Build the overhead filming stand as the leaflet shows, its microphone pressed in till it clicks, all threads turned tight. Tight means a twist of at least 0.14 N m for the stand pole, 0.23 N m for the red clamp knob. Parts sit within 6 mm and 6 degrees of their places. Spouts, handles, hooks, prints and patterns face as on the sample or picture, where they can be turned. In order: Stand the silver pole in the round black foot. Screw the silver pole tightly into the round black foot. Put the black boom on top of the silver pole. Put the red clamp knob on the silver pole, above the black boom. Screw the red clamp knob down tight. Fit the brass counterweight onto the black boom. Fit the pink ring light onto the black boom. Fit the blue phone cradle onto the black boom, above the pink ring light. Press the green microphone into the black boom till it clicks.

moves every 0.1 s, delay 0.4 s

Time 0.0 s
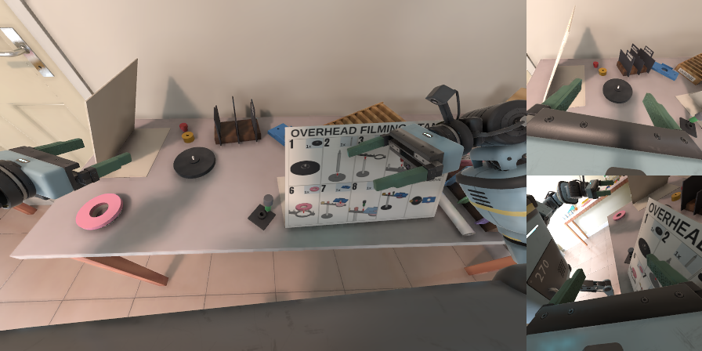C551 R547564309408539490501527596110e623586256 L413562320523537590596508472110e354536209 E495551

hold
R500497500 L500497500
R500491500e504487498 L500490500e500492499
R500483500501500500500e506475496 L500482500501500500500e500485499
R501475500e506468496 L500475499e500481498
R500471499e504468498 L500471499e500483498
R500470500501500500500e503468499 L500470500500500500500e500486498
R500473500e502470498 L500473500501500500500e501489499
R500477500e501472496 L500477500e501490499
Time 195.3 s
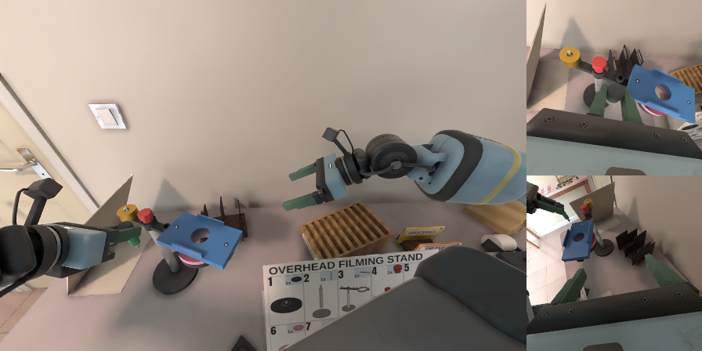C535 R514570333420557519524500597105e628543292 L427577310512567574599499485025e361553222 E479535

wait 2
L502500504
L504501508e503498509
L507501514e505498515
L509500519501499499500e507501520
L511501522
L511502523
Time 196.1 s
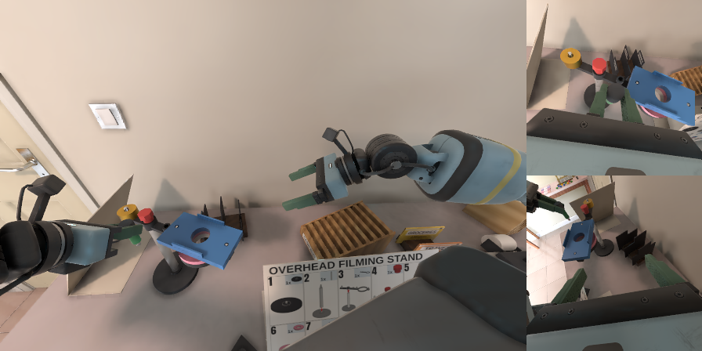C535 R514570333420557519524500597105e629543292 L428577311511567573599500485025e362553224 E479535

L510501521501501500500
L508503517
R500500500 L505503511
L503503505
L501502502
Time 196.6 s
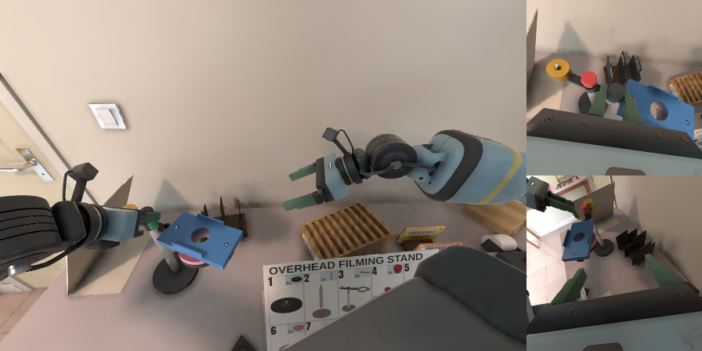C535 R514570333420557519524500597105e628543292 L434577322512566574599499485025e367554236 E479535

hold
hold
hold
hold
L500501499
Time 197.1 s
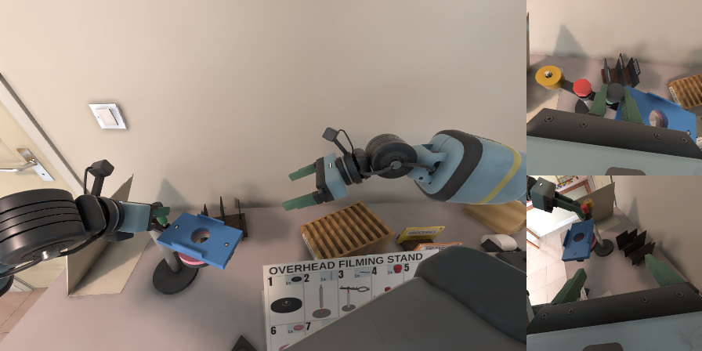C535 R514570334420557519524500597105e628543292 L435579326512566574599499485025e368555239 E479535

L500503500
L500504500
L500504500
L500504500
L500505500
L500505500
L500505500
L500504500
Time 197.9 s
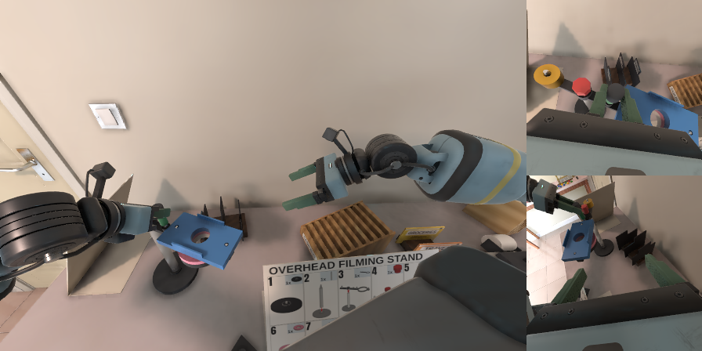C535 R514570334420557519524500597105e628543292 L435580326512566574599499485025e368556238 E479535

L500503500
hold
L500502500
hold
hold
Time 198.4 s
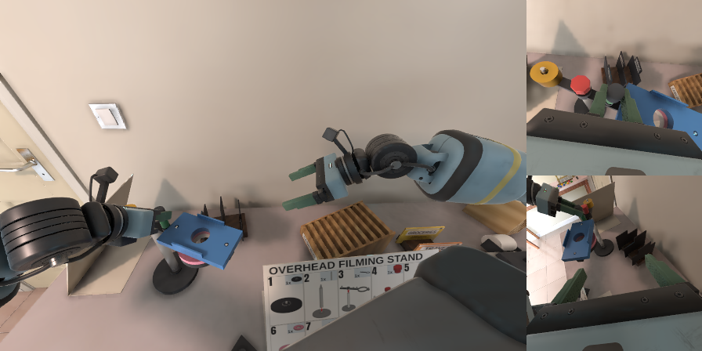C535 R514570334420557519524500597105e628543292 L435582326512566574599499485025e368557238 E479535

L500504500
L499506499
L499508499
L499510500
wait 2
L500513500
L500515500
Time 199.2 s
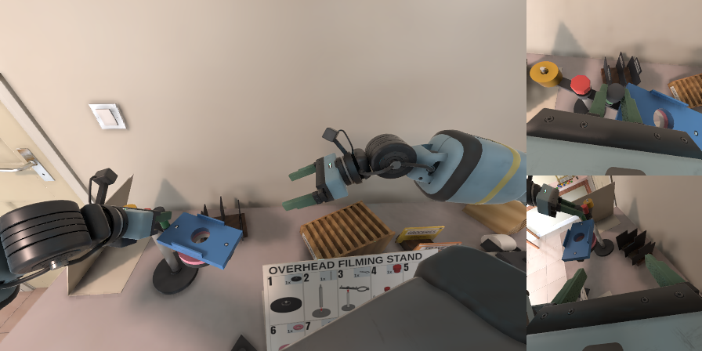C535 R514570334420557519524500597105e628543292 L435582326512565575599499485025e368558238 E479535

L499517500
L499518500
L499518501
hold
hold
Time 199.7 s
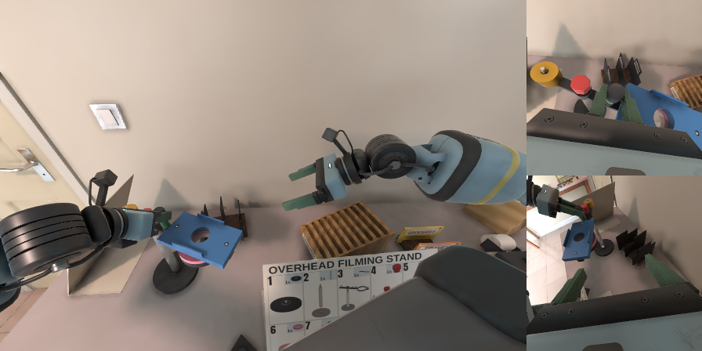C535 R514570334420557519524500597105e628543293 L435583326512563576599499485025e367559238 E479535

L500514500496502500500e499499500
L500509500496504500500
L500504499497504500500
L499500498
L499499498
hold
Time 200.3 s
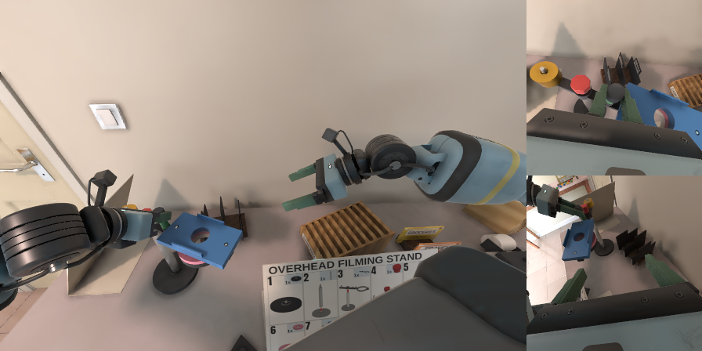C535 R514570333420558519524500597105e628543292 L435582325514564575599499483025e367557237 E479535

hold
hold
hold
L500500499500500500514
hold
